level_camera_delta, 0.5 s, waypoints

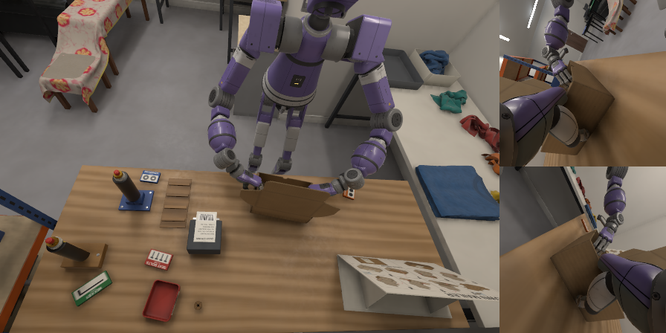R 127 915 423, 15 85 -50, 99 -17 1, 7, tips 15 37 123, 21 59 124, 4 59 124, -13 59 121. L 368 914 396, -25 85 -46, 96 17 -22, 5, tips 12 -37 123, 21 -57 124, 4 -58 125, -12 -59 121. Base. Camera 937, 10 84 53, 99 -12 0

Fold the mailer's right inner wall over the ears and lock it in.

R494500483499486500493t500507498i500498499m500498500r500500500 L489502513499487500495t500492497i499503499m500501499r500500500 B500500500
